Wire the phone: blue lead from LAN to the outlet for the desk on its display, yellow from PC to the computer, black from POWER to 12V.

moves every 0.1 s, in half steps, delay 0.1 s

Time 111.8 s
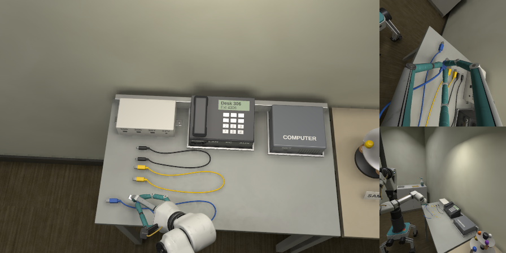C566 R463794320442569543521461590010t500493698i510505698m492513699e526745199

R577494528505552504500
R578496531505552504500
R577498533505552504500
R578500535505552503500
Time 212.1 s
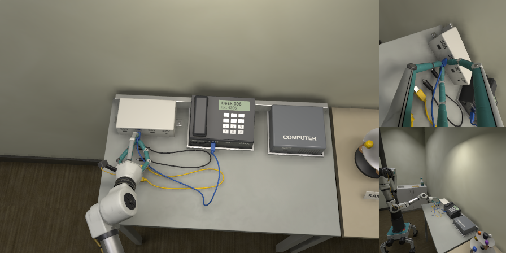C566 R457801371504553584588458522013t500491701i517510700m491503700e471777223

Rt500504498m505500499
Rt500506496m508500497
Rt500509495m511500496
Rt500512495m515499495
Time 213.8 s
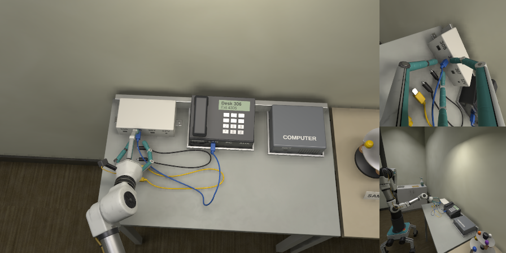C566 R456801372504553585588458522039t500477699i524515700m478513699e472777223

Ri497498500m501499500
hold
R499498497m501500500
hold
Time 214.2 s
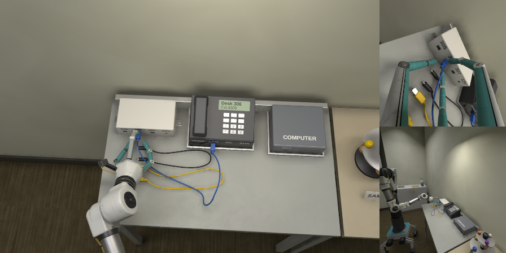C566 R457801372504553585588458522035t500476699i521512700m479512700e472777223

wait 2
R496498498t500502500i497498500m502498500
R497498496t500504500i495497500m504497500
R496498494t500504500i495497500m504497500
R498496490t500504500i496498500m504498500
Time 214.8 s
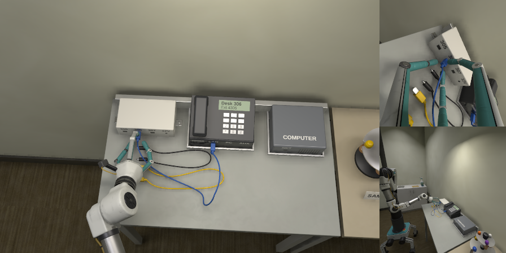C566 R457801372504553585588458522028t500479699i517510700m482510700e472777223

R496492485t500504499i494496498m506497498
R497486479501498498500t500516495i479488492m521489492
R499468471500490496500t500503500i496497499m504498499
R502454463499480493500t500496502i507504503m494503503
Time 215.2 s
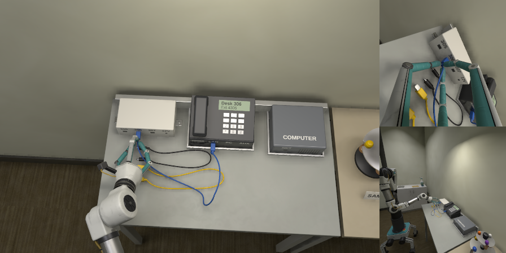C566 R457800369504553585588457523003t500491696i506503696m493504697e472777221

R506440454498468490500t500492503i510507503m491505503
R512438452497460488500i506504502e637450482
R517446455495456487500m499501500e651436486
R518452458495454487500e650424488
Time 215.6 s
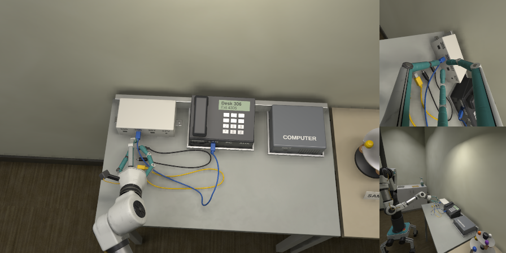C566 R457791363492554584580453537022t500484699i515509700m485509700e486773217

R518462458495452487500e643414489
R519466460498452486500e635404491
R523472462496454485500i499500499
R522476464496454485500
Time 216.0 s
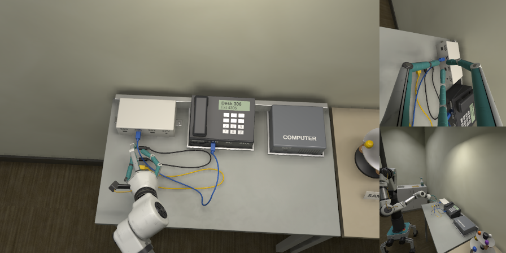C566 R460786356475556579563448557021t500484699i515509700m485509699e509761216

R524478465495454487500
R524482467495454487500
R528484469495454487500
R528486469496454485500
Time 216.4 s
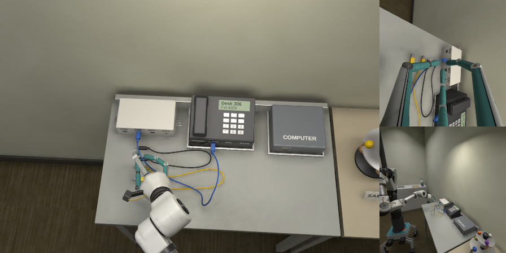C566 R463783350461561569541445572020t500484699i514509699m485509699e527744216

R530488470496454485500
R531490473495454487500
R530494474495454487500
R531496477495452487500
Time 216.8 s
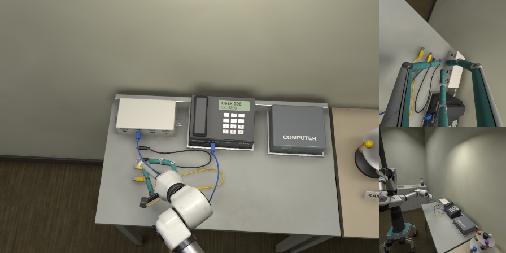C566 R468782344450566556517443581021t500484699i514509699m485509699e536728218

R531500477497452488500
R530504479498452486500
R527508480498454486500
R524514483496454485500
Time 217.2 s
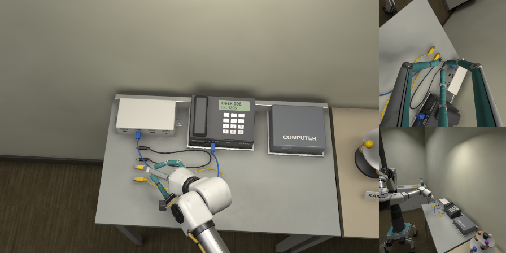C566 R473783340442571541491444583021t500484699i514509699m485509699e539721221

R511526485497460488500
R499534488496466489500
R494528490497478492500
hold
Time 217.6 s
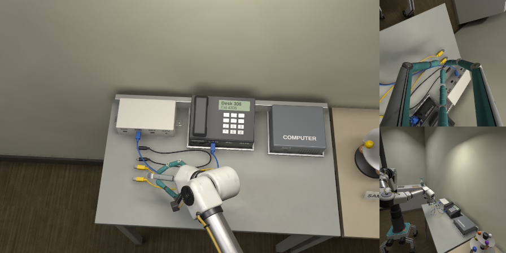C566 R475788337440575527469447579021t500484699i514509699m485509699e538722227

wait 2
R496498498500500500500
hold
R488506501504500497500
R473518500507502490500
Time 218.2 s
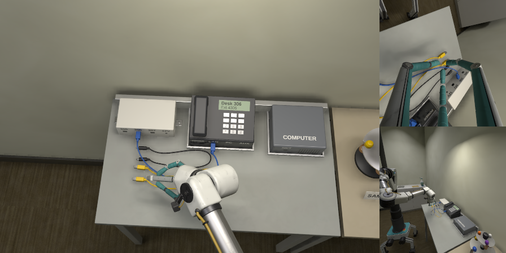C566 R475789336440576524466448578021t500484699i514509699m485509699e537722229

R455534501510504485500e495512497
R440548500512506479500
R436554500515506478500
R437552501514506480500
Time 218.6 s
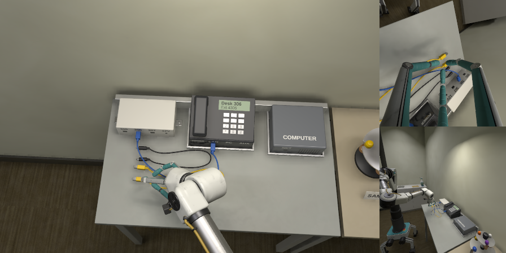C566 R470795337446579529464447577021t500484699i514509699m485509699e536724229

R447544499511504485500
R460536501
R474528499504502495500
R485518499
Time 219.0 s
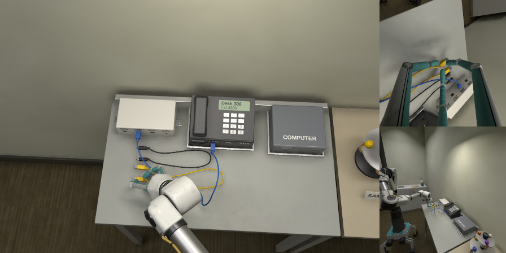C566 R462803338454582535460446574021t500484699i514509699m485509699e533730229

R493510501
R498504504
R499502506
R498502508
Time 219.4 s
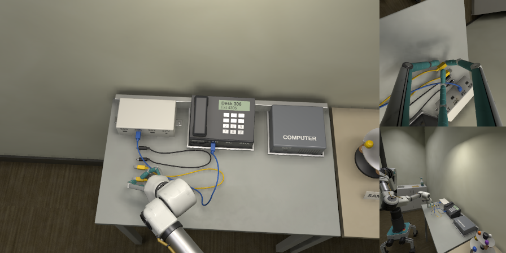C566 R460805338455582536460445574020t500484699i514509699m486510699e531732230

R497504510496500500500m498498501
R497504510488500501500
R498504508478500500500
R498504508468500502500m500495500
